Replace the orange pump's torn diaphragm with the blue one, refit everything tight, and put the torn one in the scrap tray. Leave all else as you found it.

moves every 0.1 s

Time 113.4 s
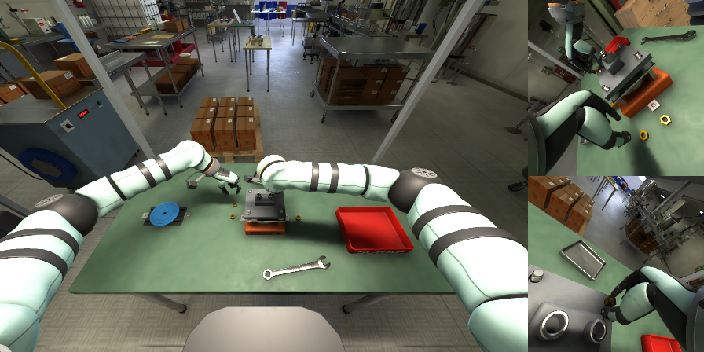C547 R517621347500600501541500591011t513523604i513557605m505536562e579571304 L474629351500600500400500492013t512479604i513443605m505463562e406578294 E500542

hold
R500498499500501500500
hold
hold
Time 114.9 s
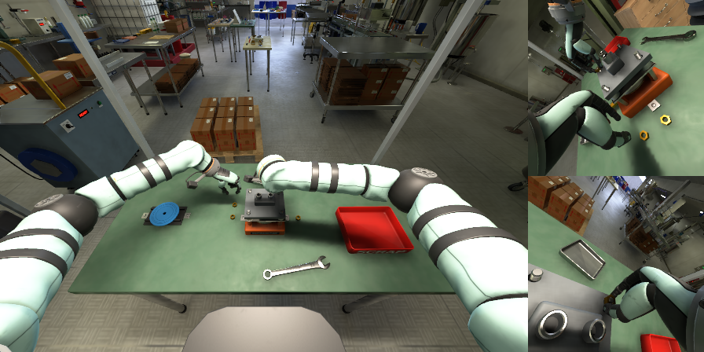C547 R517621347500600500540500591004t513528604i514553605m505537559e579571304 L474629351500600500400500492013t512479604i513443605m505463562e406578294 E500542

R500496499500484500500t501511497i502488497m500500497
R501496499500472500500i501489497
R501497499500461500500m500500497
R501498499500454500500
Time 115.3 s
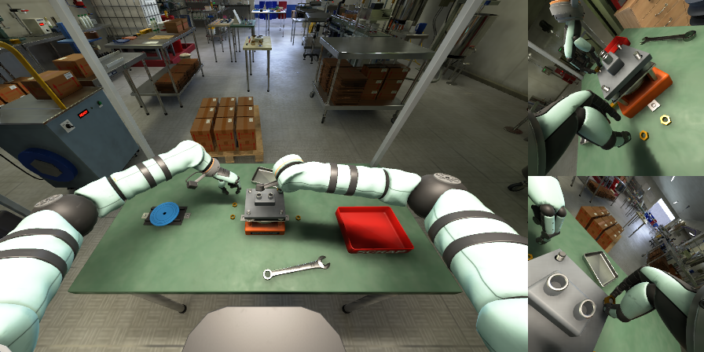C547 R517620347501600500493500600004t513528604i513553605m505537556e588572301 L474629351500600500400500492013t512479604i513443605m505463562e406578294 E500542

R501499499499452500500
R500499499499454501500m500500498
R500500498499459501500
R500499498500470501500
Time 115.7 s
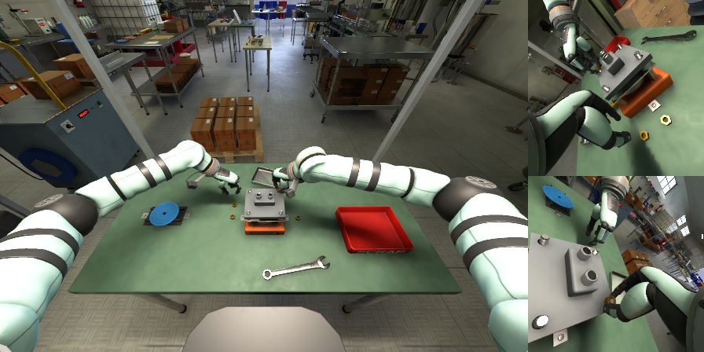C547 R517620347500600500434500575004t513528604i513553605m506537554e598570297 L474629351500600500400500492013t512479604i513443605m505463562e406578294 E500542

R500497498500486501500m500501499
R500496498
R500495498
R500494498
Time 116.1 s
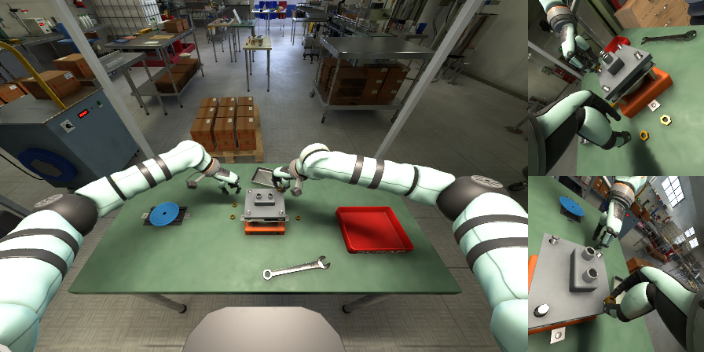C547 R517619347500600500429500570004t512528604i513553605m506538553e599569296 L474629351500600500400500492013t512479604i513443605m505463562e406578294 E500542

R500493499
R500493499
R501494499
R501496499
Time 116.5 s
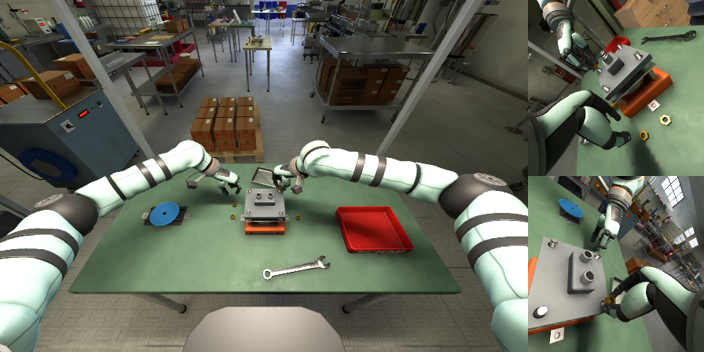C547 R517617347500600500429500570004t513528604i513553605m506538553e599567297 L474629351500600500400500492013t512479604i513443605m505463562e406578294 E500542

R500497499
hold
hold
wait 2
R508497500500489500500
